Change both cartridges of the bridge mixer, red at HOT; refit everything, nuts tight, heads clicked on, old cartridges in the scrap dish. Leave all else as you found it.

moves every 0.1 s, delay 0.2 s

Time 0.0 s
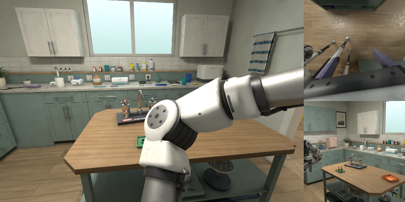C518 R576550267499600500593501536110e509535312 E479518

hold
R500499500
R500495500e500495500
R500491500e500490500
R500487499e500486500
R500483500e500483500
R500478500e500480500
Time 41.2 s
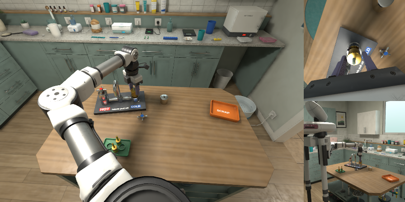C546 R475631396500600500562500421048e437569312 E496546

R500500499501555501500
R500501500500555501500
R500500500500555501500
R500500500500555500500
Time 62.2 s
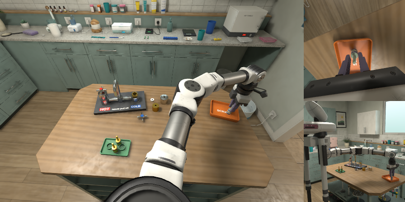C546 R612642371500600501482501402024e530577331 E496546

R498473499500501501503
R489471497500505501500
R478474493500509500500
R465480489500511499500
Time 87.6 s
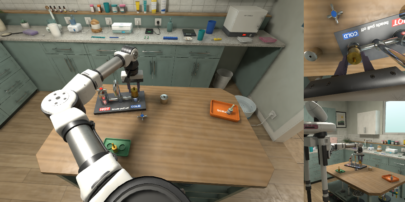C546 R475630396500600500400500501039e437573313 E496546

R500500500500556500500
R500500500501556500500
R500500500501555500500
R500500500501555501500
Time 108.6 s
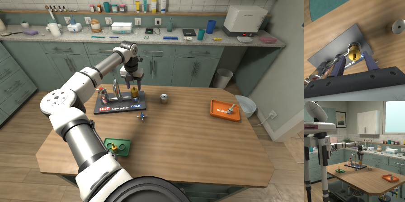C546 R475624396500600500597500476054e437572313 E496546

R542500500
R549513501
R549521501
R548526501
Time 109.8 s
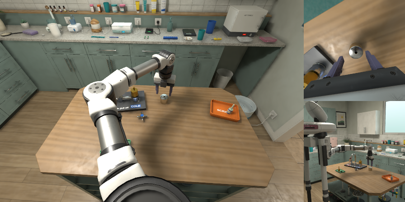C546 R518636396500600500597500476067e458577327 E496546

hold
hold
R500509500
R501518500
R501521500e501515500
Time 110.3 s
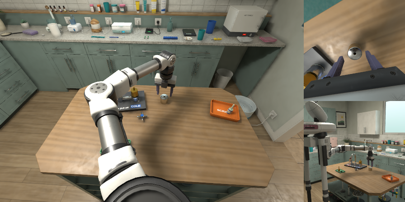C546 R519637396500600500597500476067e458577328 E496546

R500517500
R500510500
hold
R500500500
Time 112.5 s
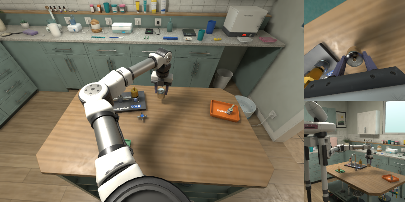C546 R512632396500600500597500476049e454576325 E496546

R453471499
R453474500
R455480499
R460486499
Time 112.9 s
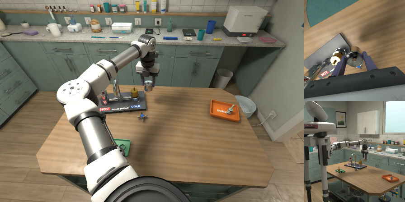C546 R493618396500600500597500476049e444569319 E496546

R472496500
R484504500
R493506500
hold
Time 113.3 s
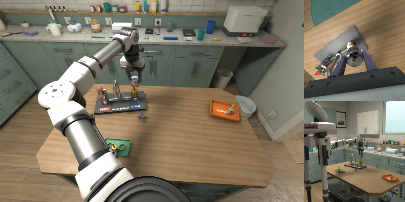C546 R477611396501600500597499476049e439566313 E496546

hold
hold
R500507501
R500515501
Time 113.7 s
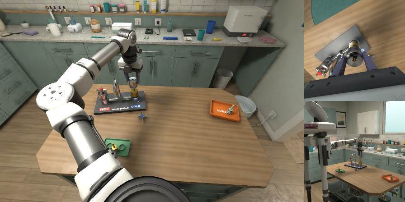C546 R475613396500600500597500476049e438567313 E496546

R501520500
R501521500
R500522500
R500521500
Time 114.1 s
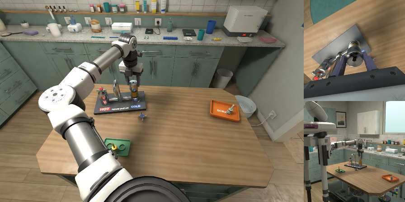C546 R475619396500600500597500476049e437569313 E496546

R500519500
R500517500
R500513500
R500509500
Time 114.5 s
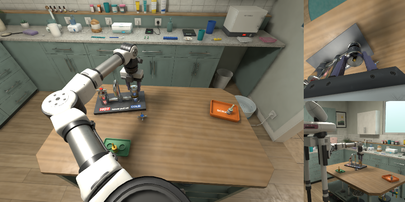C546 R475628396500600500597500476049e437574313 E496546

R500505500
hold
hold
R500501500500500500514
hold
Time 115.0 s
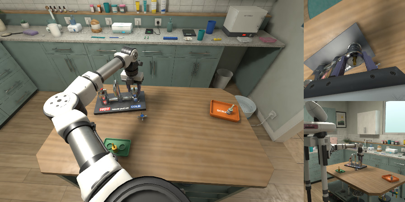C546 R475631396500600500597500476049e437576313 E496546

hold
hold
hold
hold
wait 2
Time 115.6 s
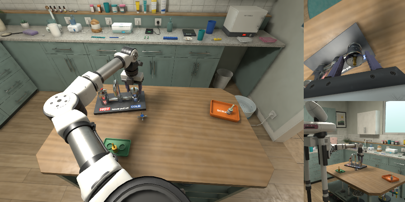C546 R475632396500600500597500476063e437576313 E496546

R500495500
R500488500
R500481500
R500478499500499500489
R501481497500492500500
R503489493500484500500
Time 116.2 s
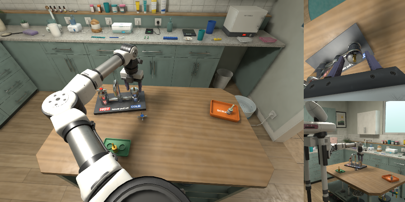C546 R475627396500600500597500476063e437573313 E496546

R505497487500481500500
R507502481500481500500
R509508475500481500500e486507486
R510513472499481499500
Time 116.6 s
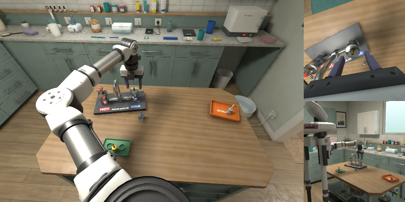C546 R476622393500600500600500495053e435570311 E496546

R510516472499481499500
R511518472500481500500
R511520472500481500500
R510520473499481499500
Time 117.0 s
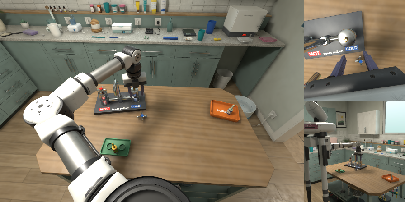C546 R480627382500600500597500523052e429573305 E496546

R509519475499481499500
R508519478500481499500
R507517483500481500500
R505514488499481500500
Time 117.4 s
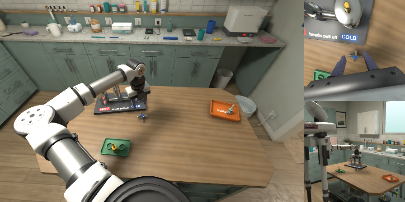C546 R484635370500600500587500550052e425577300 E496546

R503511492499481499500
R501508496500482499500
R501504498500489500500
hold
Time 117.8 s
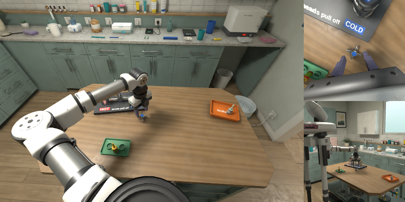C546 R486642364500600500569500572052e423580297 E496546

hold
hold
hold
R500509500
R500519500
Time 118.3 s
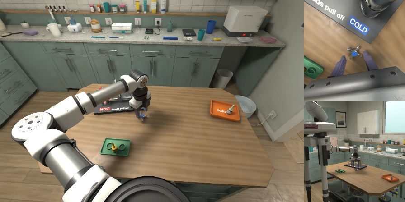C546 R487643364500600500561500579052e423580297 E496546

R500522500
R500519501
R500511500
hold
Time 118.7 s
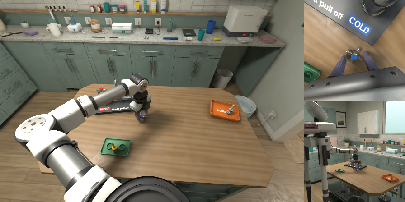C546 R486649364500600500562500579052e423583297 E496546

R500500500
R500500500500500500472
hold
hold
hold
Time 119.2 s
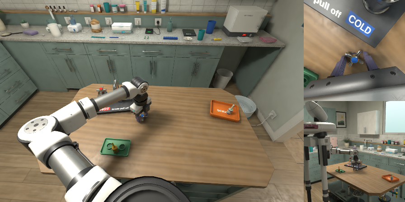C546 R486652364500600500562500579052e423585297 E496546

hold
hold
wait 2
R500494500
R500486501
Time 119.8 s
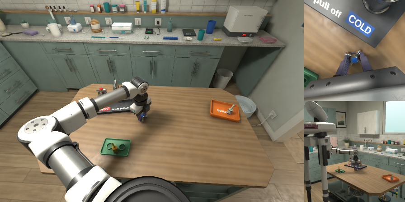C546 R486652364500600500562500579033e423585297 E496546

R499475504e500491501
R497466508
R493462515
R491461523
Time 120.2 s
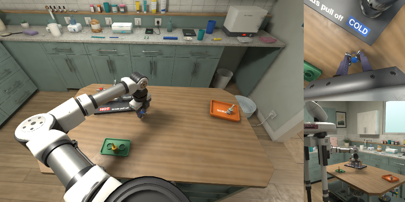C546 R486644365500600500562500579033e423582298 E496546

R489464529
R487467533
R486471536
R486475538
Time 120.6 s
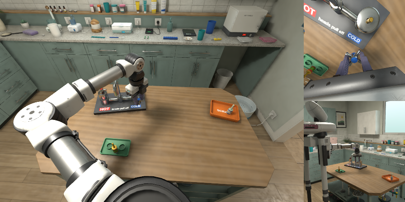C546 R482628375500600499562500579033e426574301 E496546

R487481535
R488488531
R491496522
R495501514
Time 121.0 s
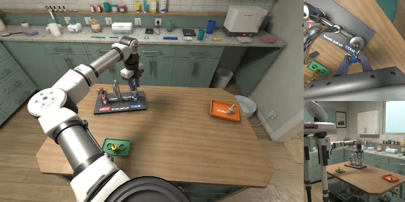C546 R477618389501600499562500579033e433569309 E496546

R497502506
hold
hold
hold
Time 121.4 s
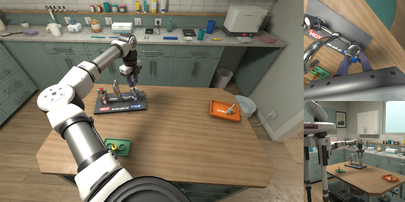C546 R475618396500600500562500579033e437568313 E496546

R501504500
R501508500
R500511500
R500512500
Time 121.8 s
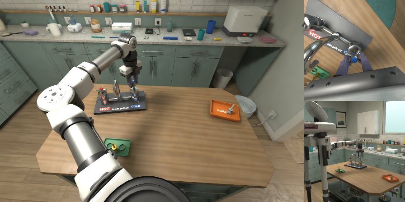C546 R475619396500600500562500579033e437569313 E496546

R500513500
R500513500
R500512500
R500511500
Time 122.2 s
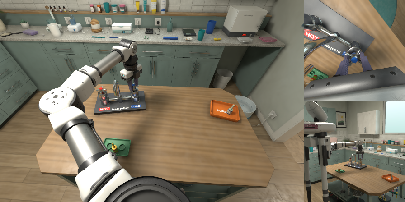C546 R475624396500600500562500579033e437571312 E496546

R500515500
R500518500
R500520500
R500522500
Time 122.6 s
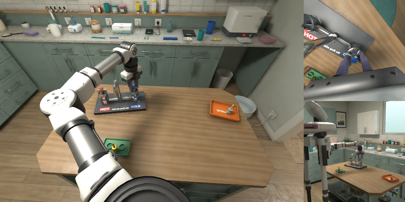C546 R475625397500600501562499579033e436573313 E496546

hold
hold
R500515500
R500508500
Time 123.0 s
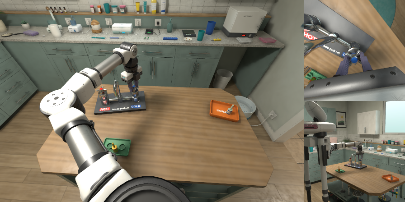C546 R475626397500600502562499579033e436573313 E496546

R500502500
R500497500
R500496500
hold
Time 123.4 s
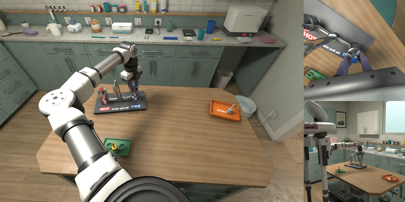C546 R475625396500600501562499579033e436572312 E496546

hold
R500496500499500501516
hold
hold
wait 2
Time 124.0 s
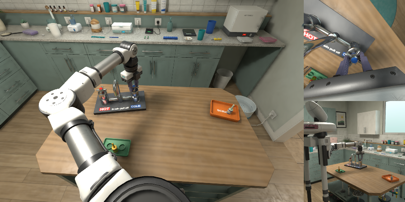C546 R475625396500600500562499579035e436572312 E496546

hold
hold
R500500500
hold
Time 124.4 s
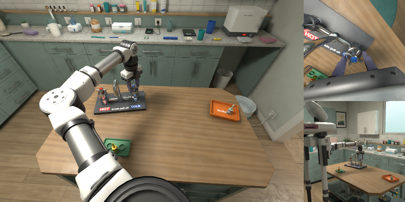C546 R475624396500600500562500579049e437571313 E496546

hold
R500487500
R499471500500500500503
R495458499
R488453498
R477455497
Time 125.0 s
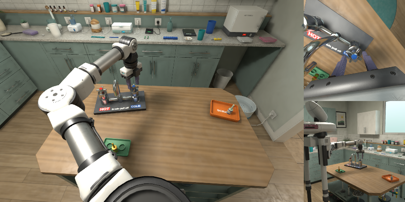C546 R475618396500600500562500579049e437568313 E496546

R467460496
R458471494
R451482493
R448496493
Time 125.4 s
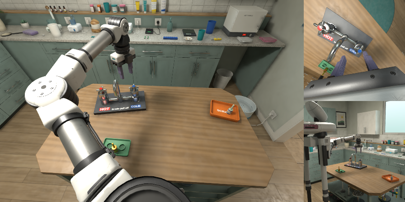C546 R466599395500600500562500579052e436559310 E496546

R448507494
R453521494
R460532494
R471537496
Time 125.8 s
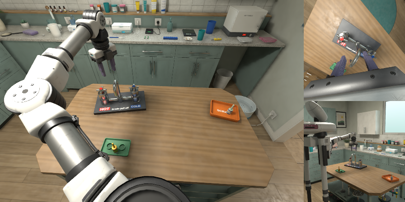C546 R444596392500600500562500579052e431558304 E496546

R482537498
R492529499
R498519500
R500510500
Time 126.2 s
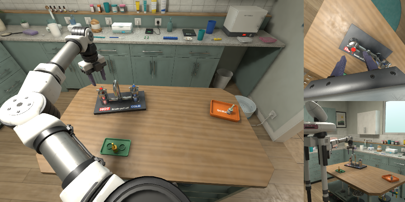C546 R431611390500600499562500579052e426565300 E496546

hold
hold
hold
hold
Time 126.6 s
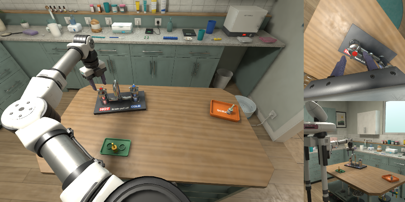C546 R430616390500600500562500579052e425568299 E496546

R500510501
R500520502
R500523502e499515500
R500519501
R500511500
